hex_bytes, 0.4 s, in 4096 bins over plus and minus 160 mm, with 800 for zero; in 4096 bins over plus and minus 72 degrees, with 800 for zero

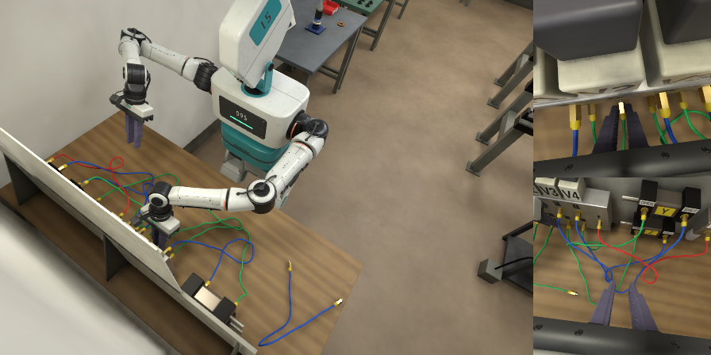R -411 854 720, -20 93 -29, -83 0 56, 26. L -288 1025 393, -16 95 -26, -83 1 56, 15. Base. Camera 1095, 8 82 57, 100 -9 0

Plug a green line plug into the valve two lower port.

800800800800800800CCB8647FB80E800800800FFF800800800
